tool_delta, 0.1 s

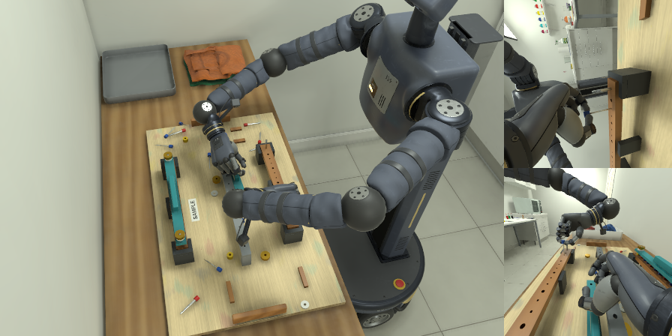R -7 1045 918, 61 74 -28, -4 -32 -95, 13, tips 17 27 107, 17 67 108, 6 43 74, -10 40 66, -22 39 59. L 118 1015 802, 22 58 78, -97 6 23, 1, tips 18 -35 106, 19 -56 108, 6 -45 62, -10 -43 56, -22 -41 51. Base. Camera 1143, 1 75 67, 100 -1 0

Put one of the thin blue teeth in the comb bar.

R500500500500500500501t500500500i499500500m500500500r500500500l500500500 L504500503500500500499t501495498i501505497m500501501r500500500l500500500 B500500500
